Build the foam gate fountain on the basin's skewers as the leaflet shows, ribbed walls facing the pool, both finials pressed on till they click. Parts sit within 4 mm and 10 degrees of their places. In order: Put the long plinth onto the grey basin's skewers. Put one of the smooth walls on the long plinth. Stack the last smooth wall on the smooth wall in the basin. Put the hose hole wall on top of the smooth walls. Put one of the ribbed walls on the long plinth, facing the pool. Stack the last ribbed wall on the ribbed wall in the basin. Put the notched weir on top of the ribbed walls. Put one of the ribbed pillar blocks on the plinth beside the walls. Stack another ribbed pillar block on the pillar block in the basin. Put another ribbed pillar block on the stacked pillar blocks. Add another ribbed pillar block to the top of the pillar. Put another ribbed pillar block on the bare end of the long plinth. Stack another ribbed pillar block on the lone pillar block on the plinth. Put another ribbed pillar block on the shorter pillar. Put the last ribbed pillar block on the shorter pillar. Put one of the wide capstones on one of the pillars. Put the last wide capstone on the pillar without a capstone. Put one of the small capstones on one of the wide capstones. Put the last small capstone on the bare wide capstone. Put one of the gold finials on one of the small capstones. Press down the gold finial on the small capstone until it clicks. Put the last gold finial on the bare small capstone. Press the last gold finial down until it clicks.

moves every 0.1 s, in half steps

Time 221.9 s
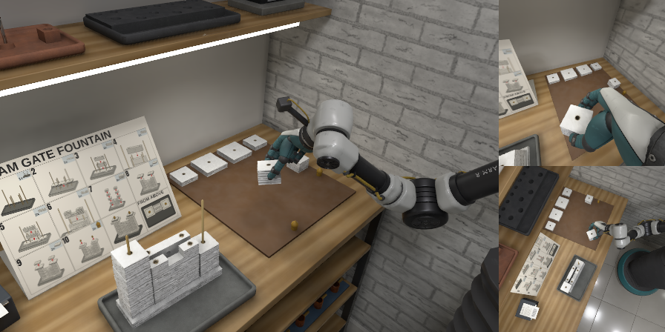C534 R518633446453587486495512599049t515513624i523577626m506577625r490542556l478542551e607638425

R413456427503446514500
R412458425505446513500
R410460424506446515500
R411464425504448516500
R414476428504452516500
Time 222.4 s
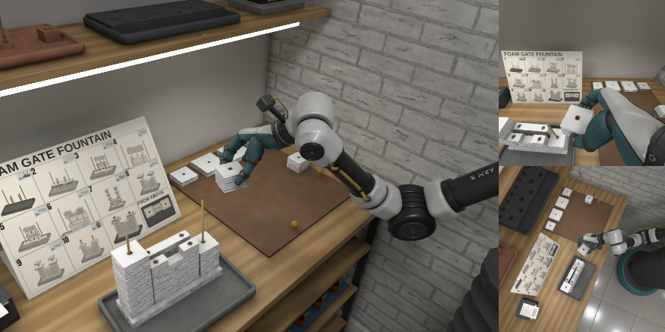C534 R495623426454582467449505586049t515513624i523577626m506577625r490542556l478542551e594634412

R420484433505456513500
R438496447504466511500
R458500463503478507500
R480502482501490504500
R495498493
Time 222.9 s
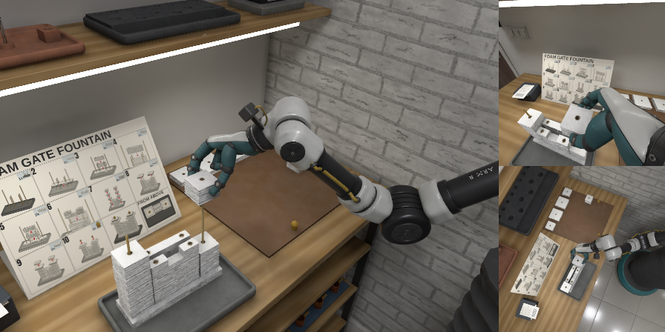C534 R483623415457581460431499573049t515513624i523577626m506577625r490542556l478542551e587630405

hold
hold
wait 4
R504496499t500521496r500501500
hold
hold
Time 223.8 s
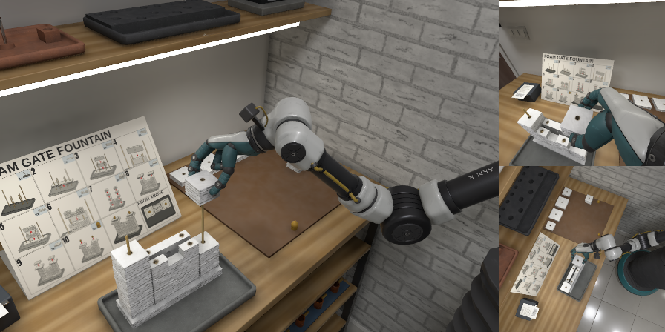C534 R483623415456580460431499573049t515513624i523577626m506577625r490543556l478542551e587631405

hold
R503500497
R503508497501498502500
R503516497
R501518497
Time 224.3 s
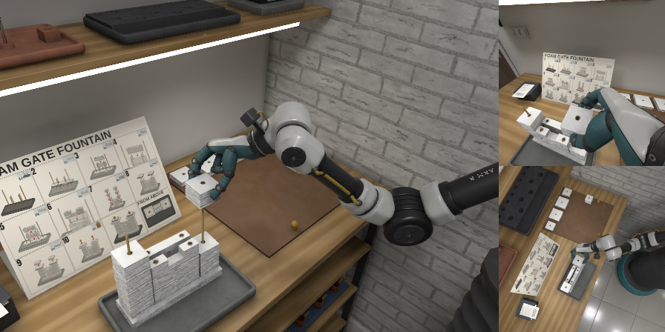C534 R483626415456580459431499572049t514513624i523577626m506577625r490543556l478542551e589632406

R501520497
R501520497
R504528499
R504542499
R504558499
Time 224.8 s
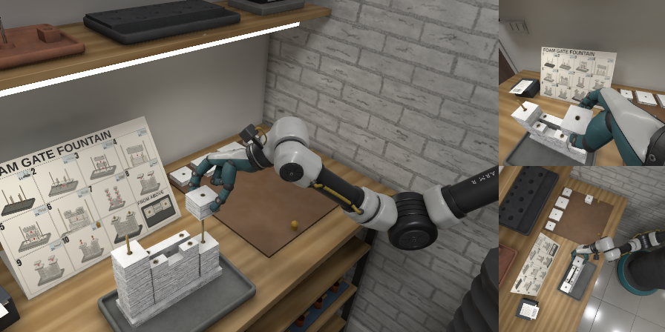C534 R483635415456580459431499572049t514513624i523577626m506577625r490543556l478542551e592635405

R502566499
R504562499
R504552499
R504546499
R502546499
